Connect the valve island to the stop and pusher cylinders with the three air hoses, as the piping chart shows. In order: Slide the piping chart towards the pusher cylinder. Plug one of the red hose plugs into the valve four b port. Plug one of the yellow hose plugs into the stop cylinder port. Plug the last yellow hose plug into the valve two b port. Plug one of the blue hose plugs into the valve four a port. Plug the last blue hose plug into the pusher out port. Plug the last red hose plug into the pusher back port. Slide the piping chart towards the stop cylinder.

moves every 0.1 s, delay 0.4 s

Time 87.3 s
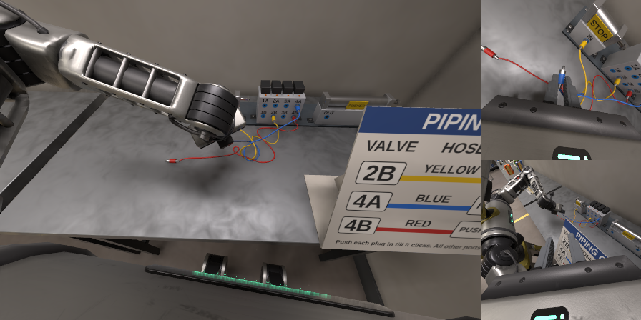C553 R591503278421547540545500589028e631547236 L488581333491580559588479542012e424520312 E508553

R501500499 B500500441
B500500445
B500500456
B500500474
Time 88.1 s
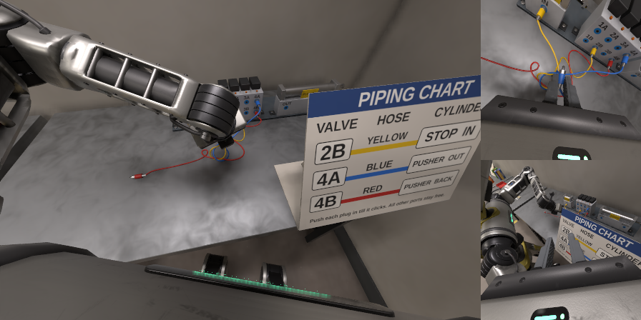C553 R592503277421547540545500589028e631547237 L488581333491580559588479542012e423520311 E508553

hold
L511496509500503498500
L523492518499507495500
L533488526498510493500
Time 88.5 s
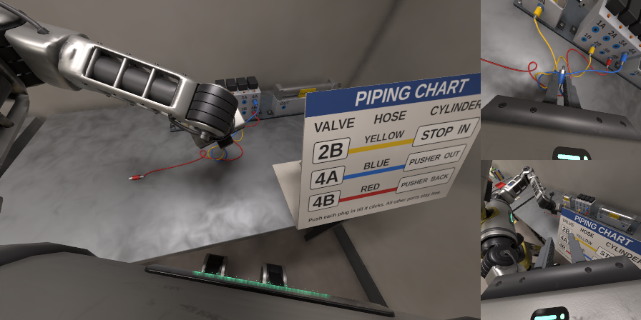C553 R591503278421547540545500589028e631547236 L488581333491580559588479542012e424520312 E508553

L540486531498512492500
L545486533497513492500
L547489531498512492500e519499505
L547493529500507495500
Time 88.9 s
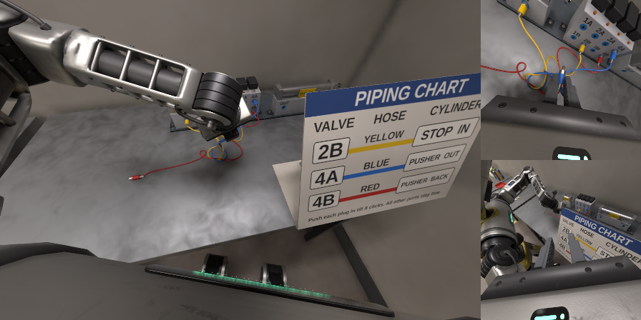C553 R591503278421547540545500589028e631547236 L494578338498581559590476537012e424520312 E508553

L548497528503502498500
L549504525504500500500
L548511523504499501500
L545521520504499500500
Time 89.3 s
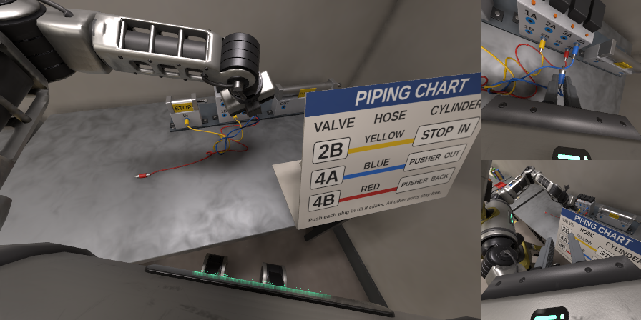C553 R591503278421547540545500589028e631546236 L510573351515582555592468523012e431519314 E508553

L540529516504499500500
L529532514504499500500
L519530512503499500500
L509522510
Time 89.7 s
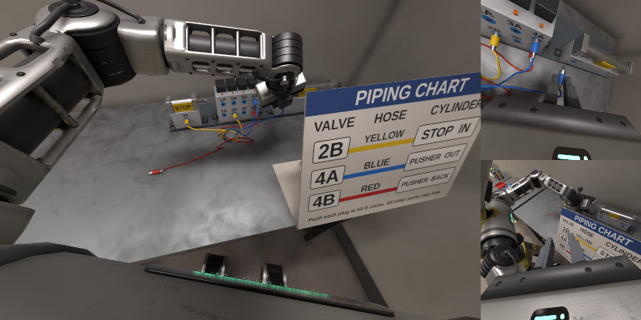C553 R591503278421547540545500589028e632546235 L533575364516580558592466521012e451522317 E508553

L503513507
L500506504
L500503502
hold
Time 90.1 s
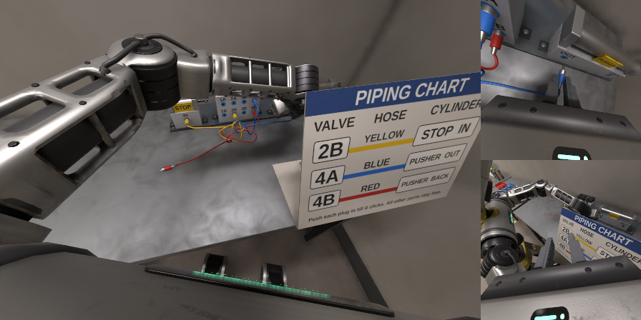C553 R591503278421547540545500589028e632546235 L544588370515577562592466521012e467531315 E508553

hold
hold
L499500504
L498500508
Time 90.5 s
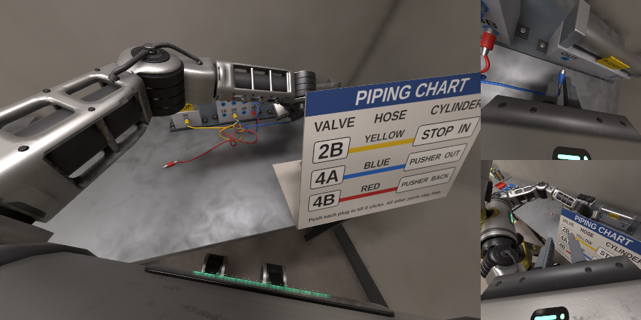C553 R591503278421547540545500589028e632546235 L544591371515577562592466521012e469533314 E508553

L498500510
L499500509
L499500508
L499500508
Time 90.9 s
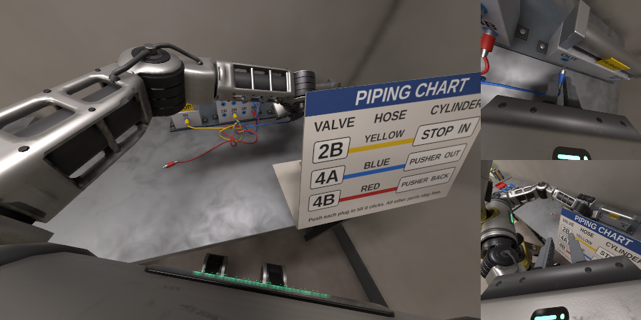C553 R591503278421547540545500589028e632546236 L544591372515577562592466521012e469533314 E508553

L498499510501499500500
L498499512
L497499514
L497499514502500500500
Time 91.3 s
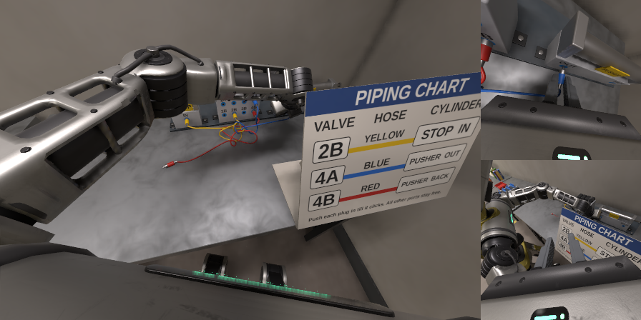C553 R591503278421547540545500589028e632546236 L543591376515577562592466521012e470534314 E508553

hold
L497499510
hold
hold
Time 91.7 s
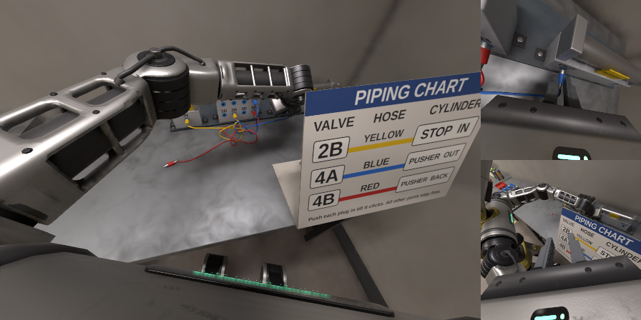C553 R591503278421547540545500589028e632546236 L543591377515578561592466522012e471534314 E508553

L498499506
L499499502
L500499500
L500499499
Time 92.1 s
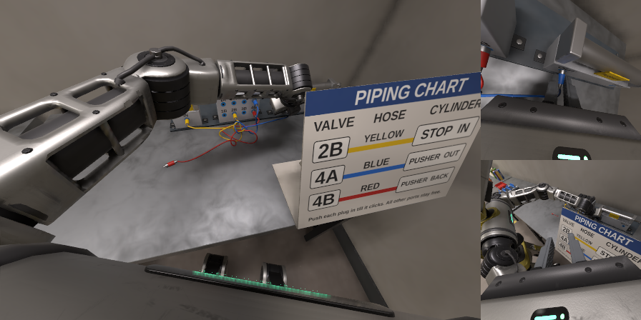C553 R591503278421547540545500589028e632546236 L543591378515578560592466521012e471534314 E508553

L500499498
hold
hold
L500499500
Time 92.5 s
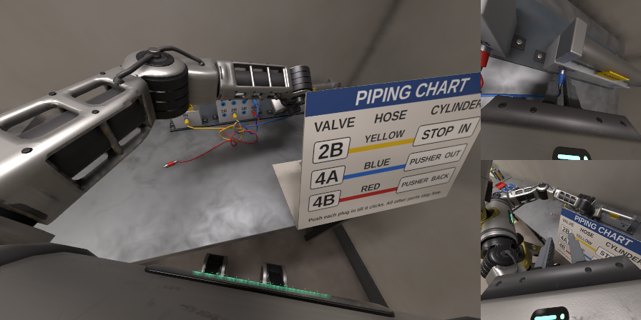C553 R591503278421547540545500589028e632546235 L543591377515577562592466521012e470534314 E508553

hold
hold
hold
hold
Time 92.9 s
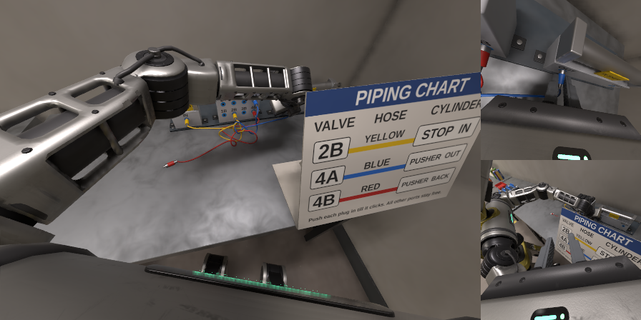C553 R591503278421547540545500589028e631546235 L543591377515577562592466521012e470534314 E508553

L500500499500500500512
hold
hold
hold
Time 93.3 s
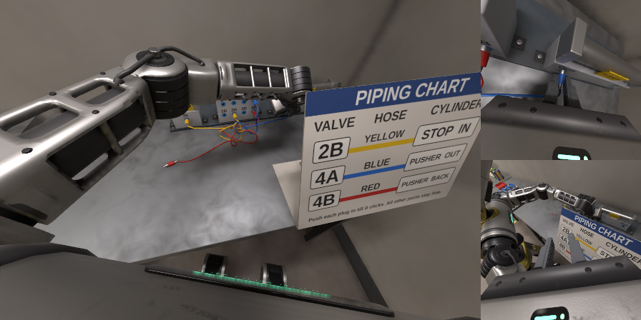C553 R591503278421547540545500589028e632546235 L543591377514577562592466521012e470534314 E508553

hold
hold
hold
hold
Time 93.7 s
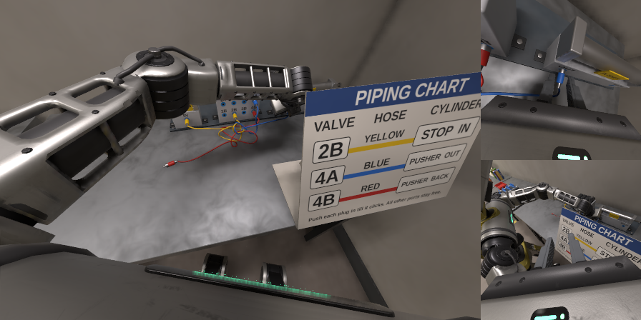C553 R591503278421547540545500589028e632546235 L543591377514577562592466521024e470534314 E508553

hold
hold
hold
hold
